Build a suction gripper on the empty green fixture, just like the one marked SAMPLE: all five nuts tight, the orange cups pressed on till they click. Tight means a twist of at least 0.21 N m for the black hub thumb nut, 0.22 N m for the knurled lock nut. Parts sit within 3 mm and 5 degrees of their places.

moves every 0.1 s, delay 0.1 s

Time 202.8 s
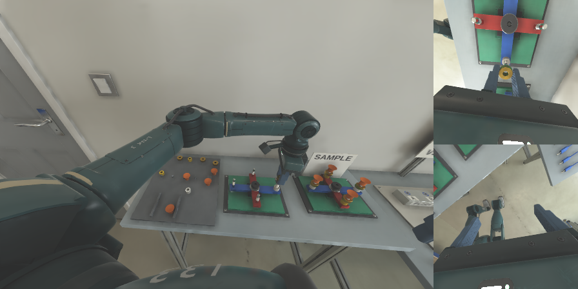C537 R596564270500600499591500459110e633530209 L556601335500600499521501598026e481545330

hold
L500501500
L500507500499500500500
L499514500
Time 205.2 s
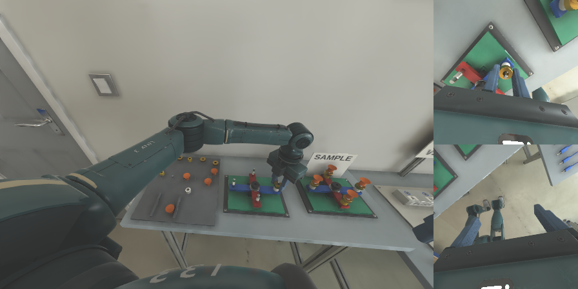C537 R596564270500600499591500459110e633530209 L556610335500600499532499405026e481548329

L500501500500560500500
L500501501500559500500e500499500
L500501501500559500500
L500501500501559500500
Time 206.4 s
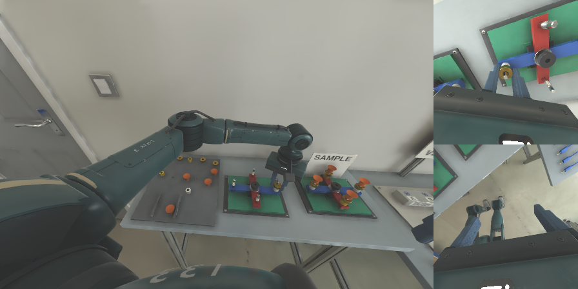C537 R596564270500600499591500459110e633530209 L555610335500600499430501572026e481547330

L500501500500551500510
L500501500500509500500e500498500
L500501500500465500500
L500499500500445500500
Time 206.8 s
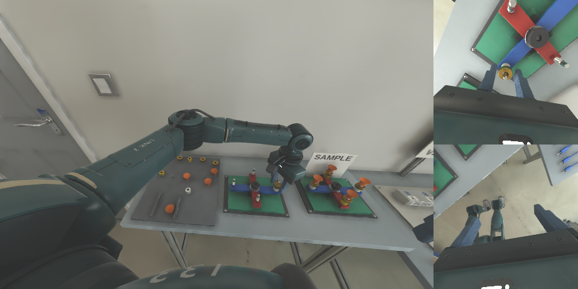C537 R596564270500600499591500459110e633530209 L555610335500600499443501582036e481547330

L500500500500441500500e499501500
L500500501500441500500
L500500500500441500500e500500500
L500500500500441500500
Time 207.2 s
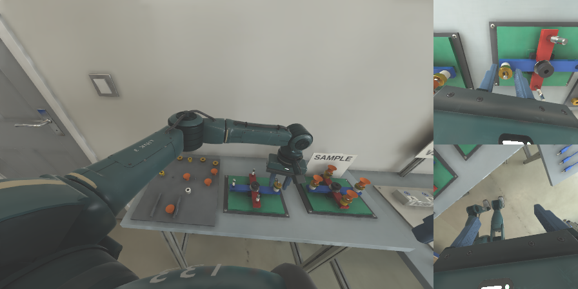C537 R596564270500600499591500459110e633530209 L555610335500600499400500506036e481547330

L500500500500441500500e501500500
L500500500499441500500
L500500500500441500500e501500500
L500500500500441500500
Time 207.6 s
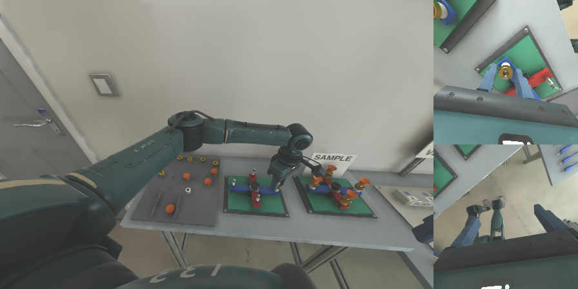C537 R596564270500600499591500459110e633530209 L555610335500600499433499426036e481548330

L500500500500441500500
L499500500499441500500e501501500
L500500500500441500500
L500500501500440500500e502500500
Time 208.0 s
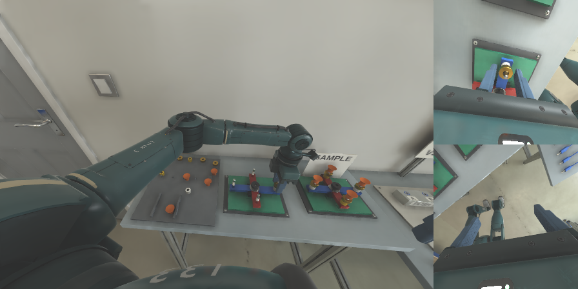C537 R596564270500600499591500459110e633530209 L555611335500600499516499401036e481549329

L501500500500441500500
L500499500500441500500e501500500
L500500500499441500500
L500500500500440500500e500500500
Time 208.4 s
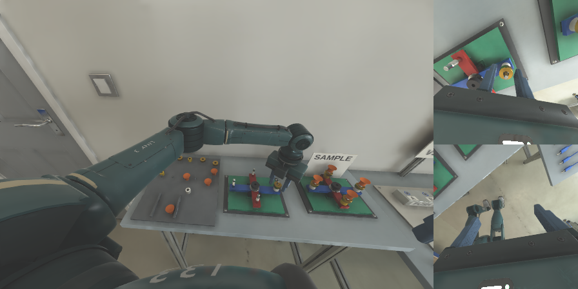C537 R596564270500600499591500459110e633530209 L555610335500600499581500441036e481548329

L500500500500441500500
L500500500500441500500
L499500500500441500500e500502500
L500501500500441500500
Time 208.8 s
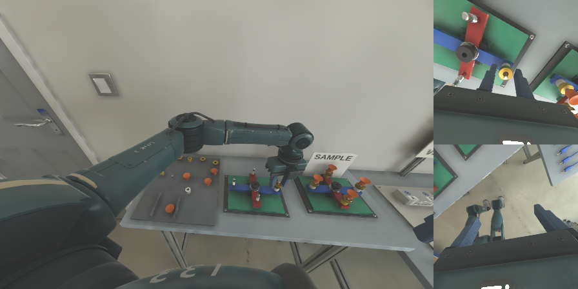C537 R596563270500600499591500459110e633530209 L555610335499600499593501538036e481549329

L500500500500442500500e500500500
L500500500500441500500
L500500500500449500464
L500501500500490500500
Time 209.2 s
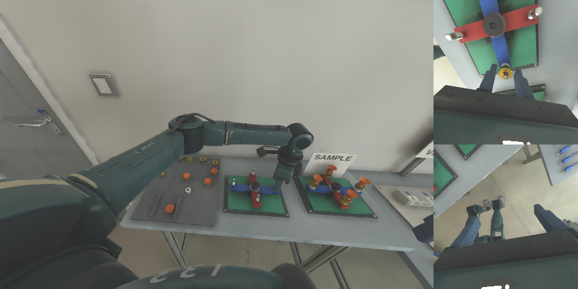C537 R596564270500600499591500459110e633530209 L555610335499600499541501591035e481550329

L500500500500535500500e500497500
L500500500500555500500
L500500500500560499500
L500500500500560500500e499496501
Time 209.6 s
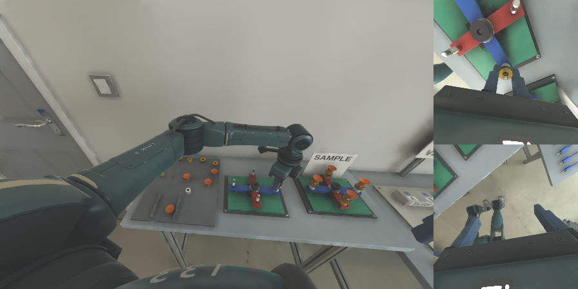C537 R596564270500600499591500459110e633530209 L555611335500600499585501552025e481550329

L500500500500560500500
L500500500500558500500
L500500500500559500500
L500500500500560500500e501495500
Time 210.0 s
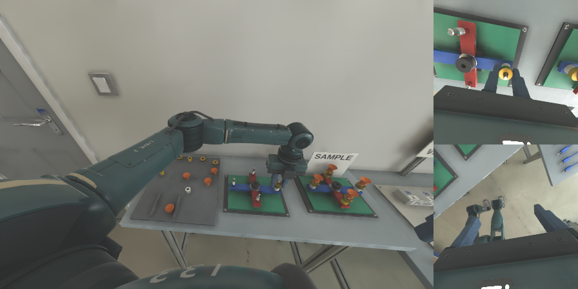C537 R596563270499600499591500459110e633529209 L555609335500600499594500466025e481548329

L499500500500559500500
L499500500500559500500
L499500500500560501500
L499500500501560501500
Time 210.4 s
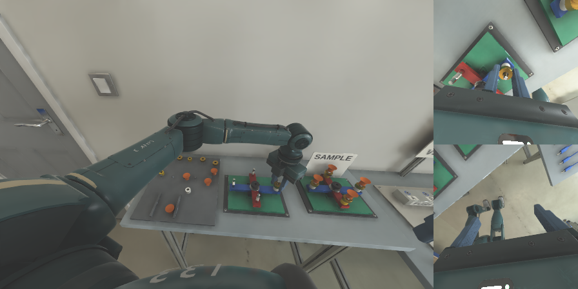C537 R596563270500600499591500459110e633530209 L555610335501600499542499409025e481548330

L499500500501559500500e501497500
L499500500500559500500
L499500501500559500500
L500500501501559500500e502498500
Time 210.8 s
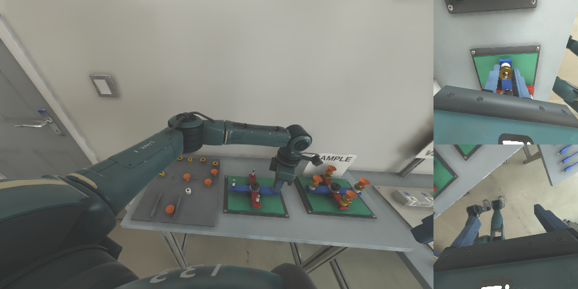C537 R596565270500600499591500459110e633530209 L555611335501600499455499411025e481549330

L500500501501559500500
L500500501501560500500
L500500501501559500500
L500500501501560500500e500498500
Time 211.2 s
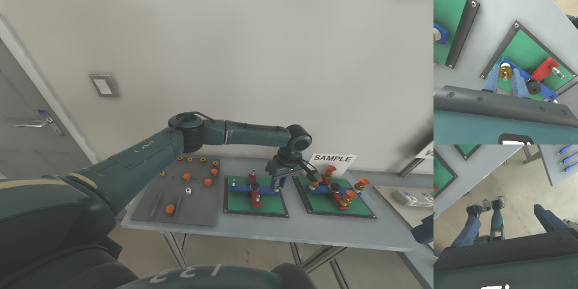C537 R596565270500600499591500459110e633530209 L555611335500600498400500490025e481549329

L500500501501559500500
L500500501500559500500
L500500500500559500500e500498500
L500500500501559499500
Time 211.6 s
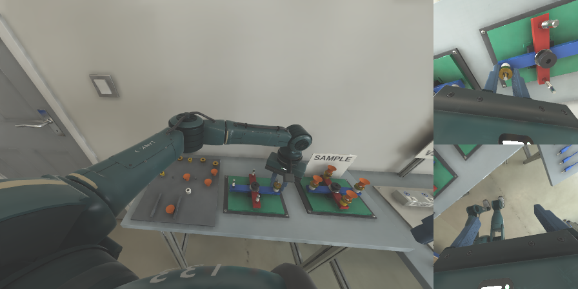C537 R596564270500600499591500459110e633530209 L555611335500600498431501572025e481548329

L500500500501555500500
L500500500500534500500
hold
hold
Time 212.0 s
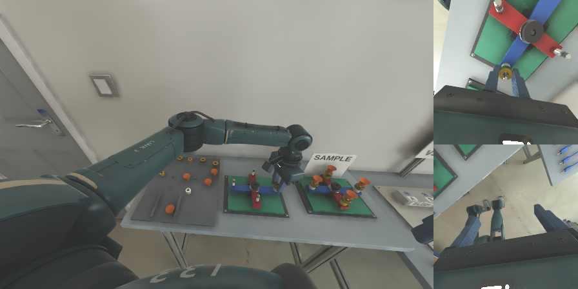C537 R596564270500600499591500459110e633530209 L555611335500600499476501597025e481548329

hold
L500500500500475500510e500497501
L500500500500450500500
L500499500500442500500
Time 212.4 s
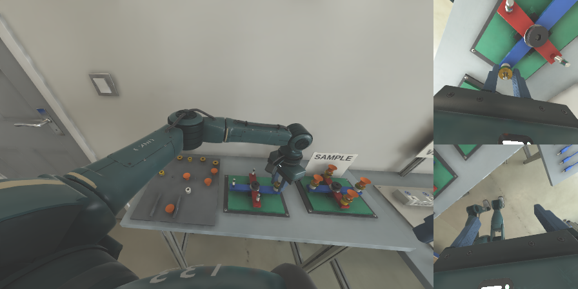C537 R596563270499600499591500459110e633529209 L555610335500600499452501588032e481546330

L500499500499441500500e500499500
L500501500499441500500
L500500500500441501500
L500500500500441501500e502501499
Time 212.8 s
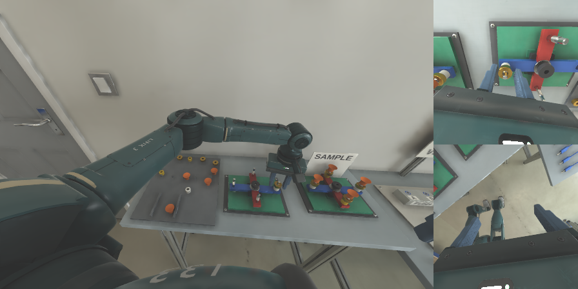C537 R596563270500600499591500459110e633529209 L555610335500600499401501517035e481546330

L500500500500442500500
L500501500500441500500e500499500
L500501500500441500500
L500499500500441500500
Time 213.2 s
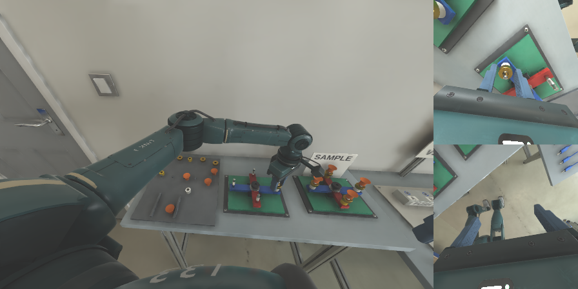C537 R596563270500600499591500459110e633530209 L555610335500600499433500426035e481547330

L500500500499441500500e499499500
L500500500499441500500
L500500500500442500500
L500500500500441500500
